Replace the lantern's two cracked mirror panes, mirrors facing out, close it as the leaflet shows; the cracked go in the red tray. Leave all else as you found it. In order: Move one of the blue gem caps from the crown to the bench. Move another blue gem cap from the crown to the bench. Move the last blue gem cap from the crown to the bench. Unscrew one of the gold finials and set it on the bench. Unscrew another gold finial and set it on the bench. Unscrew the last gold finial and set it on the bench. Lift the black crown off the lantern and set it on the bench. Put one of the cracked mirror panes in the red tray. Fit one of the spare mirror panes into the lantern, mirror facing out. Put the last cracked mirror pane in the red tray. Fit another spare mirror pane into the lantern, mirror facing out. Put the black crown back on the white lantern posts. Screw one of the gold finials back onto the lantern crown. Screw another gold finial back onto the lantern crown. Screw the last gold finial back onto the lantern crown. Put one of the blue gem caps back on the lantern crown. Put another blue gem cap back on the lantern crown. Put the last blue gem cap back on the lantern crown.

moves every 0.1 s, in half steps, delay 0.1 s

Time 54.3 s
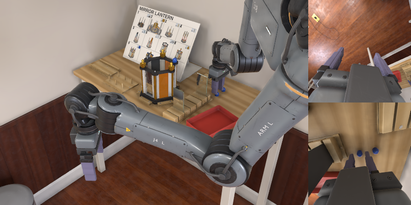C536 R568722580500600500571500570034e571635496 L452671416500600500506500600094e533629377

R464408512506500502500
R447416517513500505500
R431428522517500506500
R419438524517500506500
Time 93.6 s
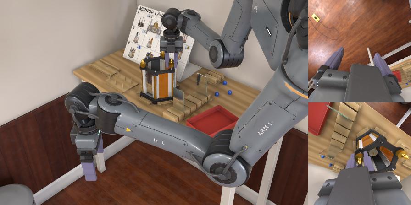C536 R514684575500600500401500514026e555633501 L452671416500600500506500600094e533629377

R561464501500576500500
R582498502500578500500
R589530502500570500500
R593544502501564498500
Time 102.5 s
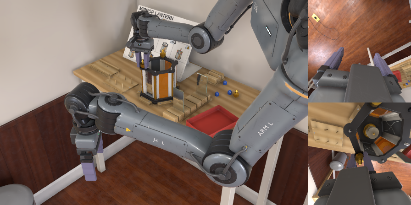C536 R482690583500600500596500473025e540624516 L452671416500600500506500600094e533629377

R499498502500382500500
R499498502500384500500
R499498502500384500500
R499500502500382500500
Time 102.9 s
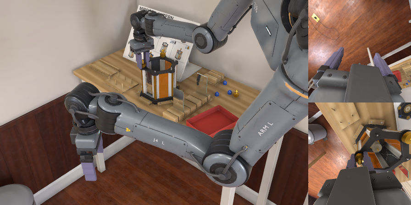C536 R482690583500600500582500558025e543625517 L452671416500600500506500600094e533629377

R499500502500382500500e505490527
R497500501500382500500
R497500501500382500500
R497500501500382500500
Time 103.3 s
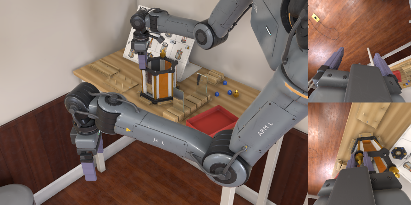C536 R483690583500600500506500600025e545623522 L452671416500600500506500600094e533629377

R497500501500382500500
R498500499500390500512
R498500499500432500500
R500500500500476500500
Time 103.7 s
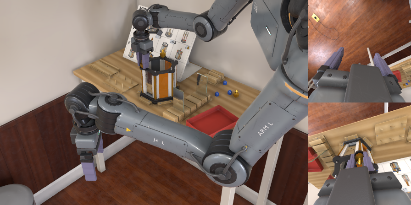C536 R482690583500600500428500569025e545619530 L452671416500600500506500600094e533629377

hold
hold
hold
R500500500500508500500
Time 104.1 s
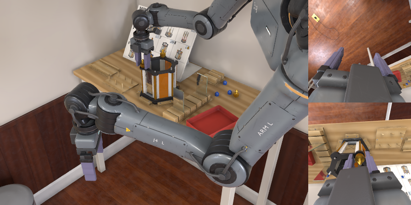C536 R482690583500600500421500561037e545618531 L452671416500600500506500600094e533629377

R498500499500550500500
R498500499500594500500
R501500498500612500500
R502500501500616500500
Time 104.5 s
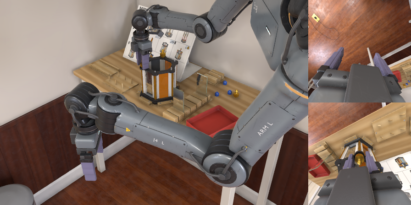C536 R482690583500600500458500591037e545620528 L452671416500600500506500600094e533629377

R500500500500616500500
R498500499500616500500
R500500500501616498500
R500500500501616498500
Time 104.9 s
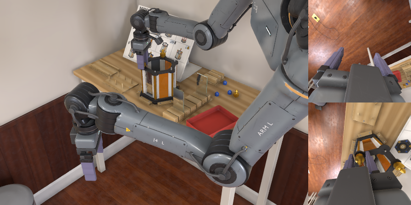C536 R482690583500600499545501589037e544624520 L452671416500600500506500600094e533629377

R499500502502614501500
R500500500502614501500
R500500500501616498500
R498498499501616498500
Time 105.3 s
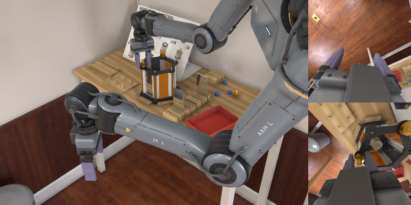C536 R482690583500600500598500521037e543625517 L452671416500600500506500600094e533629377

R500500500500616500500
R500502500500616500500
R500500500501614498500
R499498502503614499500
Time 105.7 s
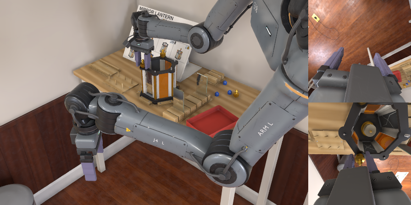C536 R482690583500600499577500436037e539624516 L452671416500600500506500600094e533629377

R500500500501616498500
R500500500500616500500
R499498502500616500500
R500500500501608498463e467478503
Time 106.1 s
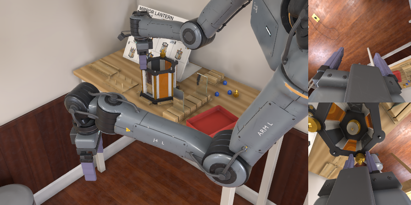C536 R482689583499600500499500400037e532621516 L452671416500600500506500600094e533629377

R500500500501566498500
hold
hold
hold
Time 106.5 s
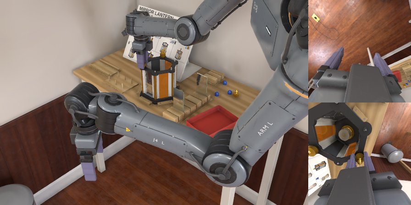C536 R482689583500600500459500409026e528618516 L452671416500600500506500600094e533629377

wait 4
R502500501
hold
hold
R503500503500452500500
R503500503500402500500
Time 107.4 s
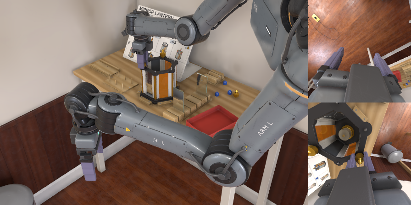C536 R482689583500600500464499407026e528618516 L452671416500600500506500600094e533629377

R503500503500384500500
R503500503500382500500
R503500503501382498500
R503500503503382499500
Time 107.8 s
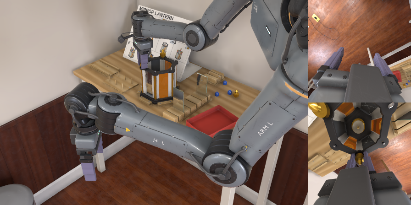C536 R482689583500600499548499412026e535622516 L452671416500600500506500600094e533629377

R503500503502382501500
R503500503500382500500
R502500505500382500500
R501500504500382500500
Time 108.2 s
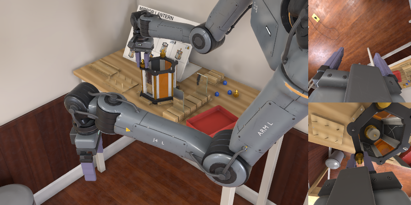C536 R482689583500600500599500483026e541624516 L452671416500600500506500600094e533629377

R501500504500382500500
R501500504502382501500
R501500504502382501500
R501500504500382500500
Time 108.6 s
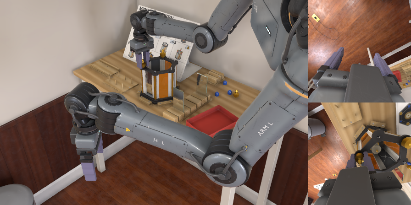C536 R482689583500600500575500566026e544625517 L452671416500600500506500600094e533629377

R501500504500382500500
R499500502500382500500
R499500502500382500500
R499500502500382500500e502478541
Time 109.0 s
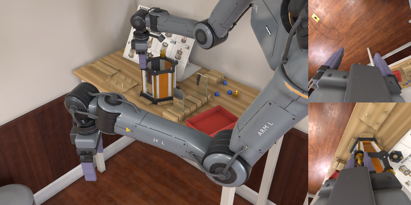C536 R483689583500600500495500600026e544623522 L452671416500600500506500600094e533629377

R499500502500380500500
R499500502500390500511
R500500500500432500500
R500502500500476500500
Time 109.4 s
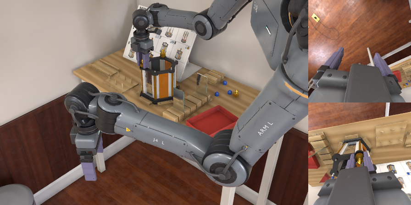C536 R482689583500600500424500565026e545618530 L452671416500600500506500600094e533629377

hold
R502500501500508500500
R499498502500548500500
R500500500500592500500
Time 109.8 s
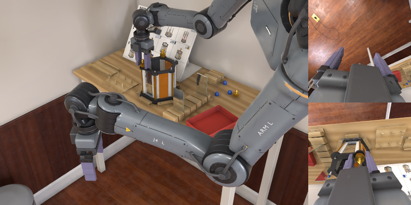C536 R483689584500600500426500567037e545618531 L452671416500600500506500600094e533629377

R499502497500612500500
R501502498501616498500
R500500500501616498500
R500498500500616500500
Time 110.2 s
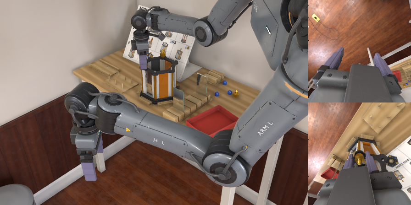C536 R483689584500600500502500600037e544622524 L452671416500600500506500600094e533629377

R500500500502616501500
R500500500503616499500
R498500499501616498500
R498500499500616500500
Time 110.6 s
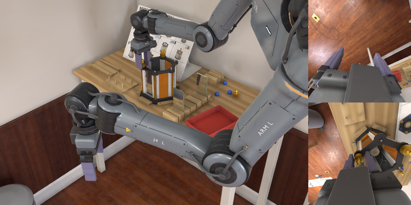C536 R483689583500600500579500561037e544624518 L452671416500600500506500600094e533629377

R500500500502614501500
R500500500502614501500
R499500502500616500500
R499500502501616498500
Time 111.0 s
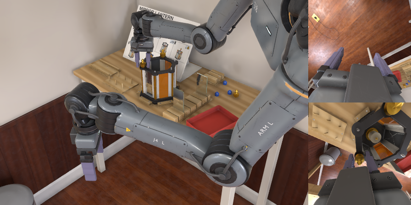C536 R482689583499600500597500477037e542625516 L452671416500600500506500600094e533629377

R500500500501616498500
R500500500500616500500
R500500500500616500500
R500498500501616498500
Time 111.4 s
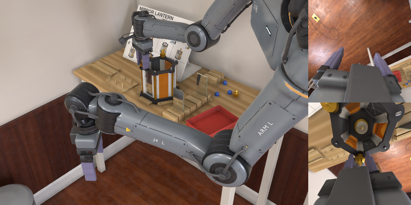C536 R482689583499600500542500409037e537623516 L452671416500600500506500600094e533629377

R500498500501616498500
R499500502501606498463e467480503
R500500500500566500500
hold
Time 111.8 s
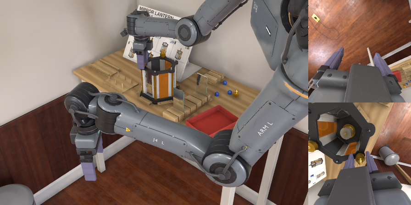C536 R482689584500600500463500407037e529618516 L452671416500600500506500600094e533629377

R502502501501502498500
hold
hold
R501500503500490500500
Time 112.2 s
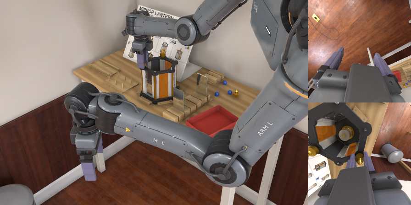C536 R482689583500600500459500409026e528618516 L452671416500600500506500600094e533629377

R501500503500448500500
R501500503500404500500
R501500503500386500500
R501500503500382500500
